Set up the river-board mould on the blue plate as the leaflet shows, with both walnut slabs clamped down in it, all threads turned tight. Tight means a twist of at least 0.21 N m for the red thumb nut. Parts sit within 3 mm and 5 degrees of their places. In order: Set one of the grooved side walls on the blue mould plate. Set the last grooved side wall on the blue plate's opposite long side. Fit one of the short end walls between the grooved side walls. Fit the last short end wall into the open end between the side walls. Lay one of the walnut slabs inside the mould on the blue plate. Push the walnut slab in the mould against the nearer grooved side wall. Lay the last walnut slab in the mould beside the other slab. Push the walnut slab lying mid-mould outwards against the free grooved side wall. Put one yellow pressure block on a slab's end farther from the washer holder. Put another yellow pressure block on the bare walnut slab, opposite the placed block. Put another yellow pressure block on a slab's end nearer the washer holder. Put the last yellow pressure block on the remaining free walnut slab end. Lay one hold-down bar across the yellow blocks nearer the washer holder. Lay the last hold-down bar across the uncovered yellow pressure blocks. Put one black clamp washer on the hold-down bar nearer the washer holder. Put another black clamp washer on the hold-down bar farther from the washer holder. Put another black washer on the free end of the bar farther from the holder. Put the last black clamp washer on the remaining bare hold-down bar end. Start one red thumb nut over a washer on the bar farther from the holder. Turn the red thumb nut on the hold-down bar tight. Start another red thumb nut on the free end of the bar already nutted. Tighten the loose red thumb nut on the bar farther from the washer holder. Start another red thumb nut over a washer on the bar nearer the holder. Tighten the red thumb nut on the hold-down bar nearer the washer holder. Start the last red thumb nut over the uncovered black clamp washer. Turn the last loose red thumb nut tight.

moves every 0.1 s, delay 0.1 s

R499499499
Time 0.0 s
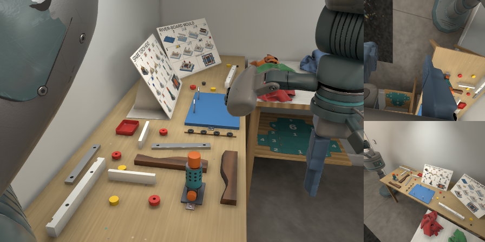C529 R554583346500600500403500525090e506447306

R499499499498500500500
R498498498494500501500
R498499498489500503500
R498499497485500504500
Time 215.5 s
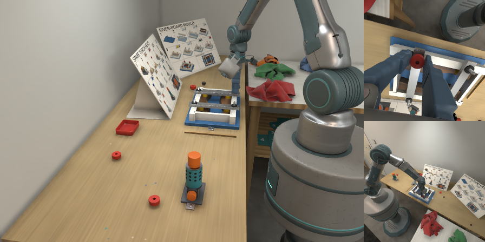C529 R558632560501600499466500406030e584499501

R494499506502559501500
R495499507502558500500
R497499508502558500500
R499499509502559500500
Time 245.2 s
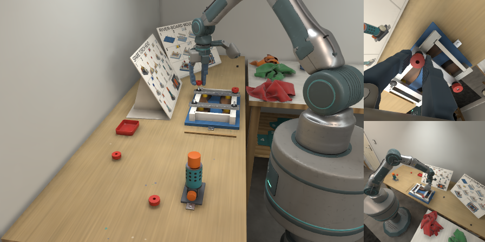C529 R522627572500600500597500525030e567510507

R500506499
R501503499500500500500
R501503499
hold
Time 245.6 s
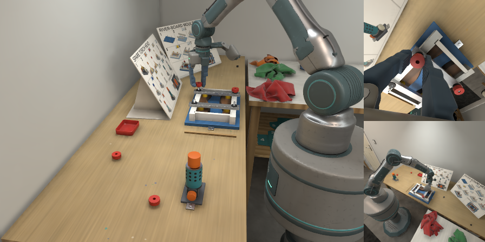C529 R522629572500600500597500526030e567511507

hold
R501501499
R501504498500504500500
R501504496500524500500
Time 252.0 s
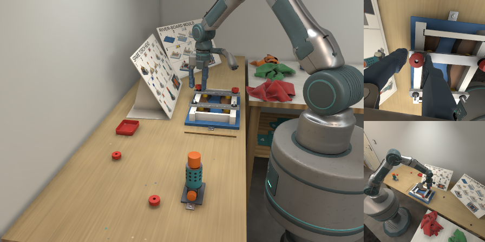C529 R522631570500600500597500474039e567511507

R499499507500446499461
R498498504500466499500
R500498500500488500500
hold
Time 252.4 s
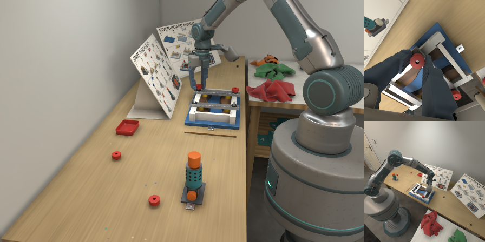C529 R522631573500600500593500536030e566513509

R501499498501505501500
R502499495501526501500
R502498492500547500500
R500498491500557500500
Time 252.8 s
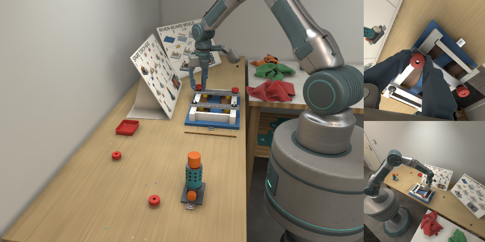C529 R522632572500600501599500511030e566512508

R499499491500559501500
R497499492500558501500
R496498493500558501500
R494498494500559501500
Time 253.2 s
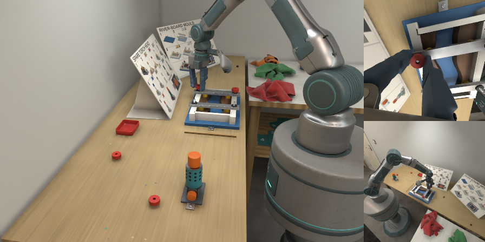C529 R521632569501600500571500430030e566511506

R493498496500559501500
R493499497501558501500
R493499499501558501500
R493498501501559501500
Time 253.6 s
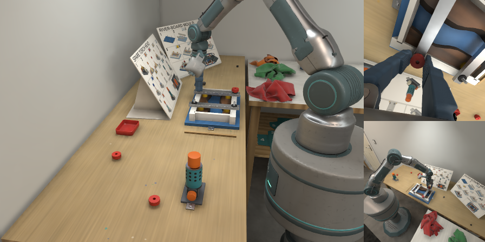C529 R518632567501600500489500401030e564511506

R494498503501559501500
R495498504501559501500
R496499505502559500500
R498499506502558500500
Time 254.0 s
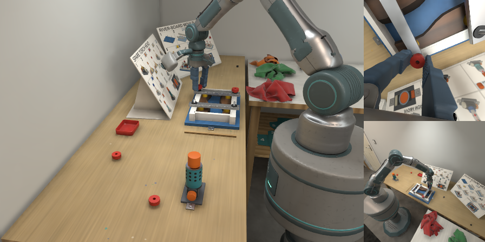C529 R515632569500600499415499447030e563513507

R499499507502558500500
R501498507502559500500
R503499507502559499500
R505499506501559499500
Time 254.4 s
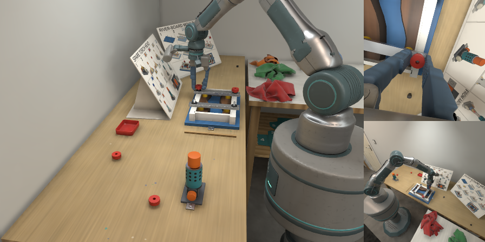C529 R515632572499600499406500533030e563515509

R506499505501558499500
R507499504501558499500
R508498502501559499500
R509498500501559499500
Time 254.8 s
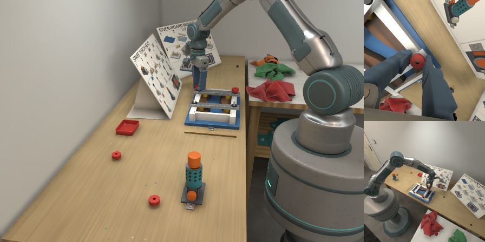C529 R517632575499600499466500594030e564516510

R509498498501559499500
R509499497500558499500
R508499496500554499510
R505498496500534499509
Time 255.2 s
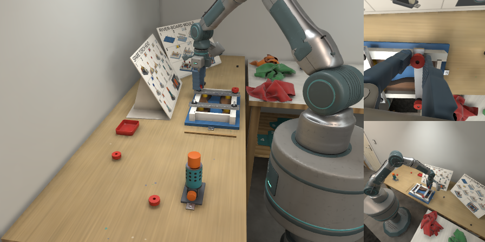C529 R520632574499600500552501585030e565514510

hold
R500499498500501499500
hold
hold
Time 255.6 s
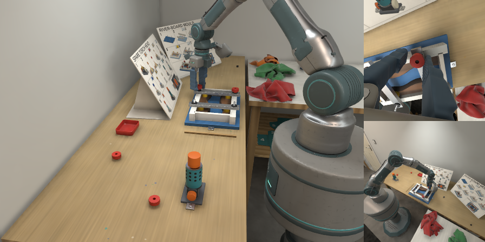C529 R521632574500600500568500573039e566513509

R498499502500475500500
R495499504500450500500
R493499503500441500500
R493498500500441500500
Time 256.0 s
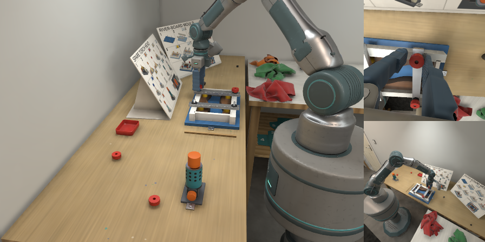C529 R519632575500600500527500596039e565515510

R492498498500441500500
R492498497500441500500
R494499495499441500500
R495498493499441501500
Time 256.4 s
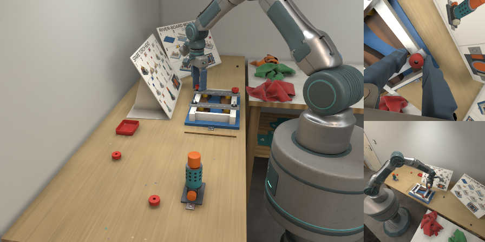C529 R516632575501600500441500581039e563516510

R496498491500441501500
R498498490500441501500
R500499490499442500500
R502498491499442500500
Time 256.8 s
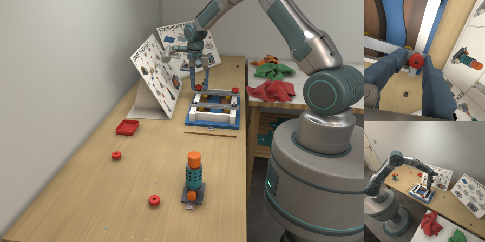C529 R514632571500600500400500504039e562515508

R503498491499441500500
R505498491500441500500
R507499493500442500500
R509499494499442500500
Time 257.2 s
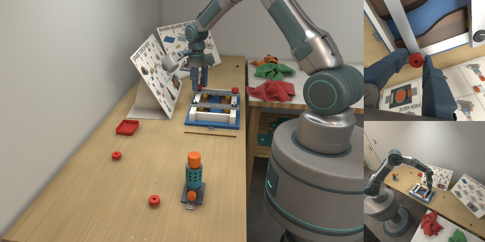C529 R515632568500600501435501424039e563513506

R509498496499441500500
R509498498499441499500
R510499500500441499500
R510499502500442500500
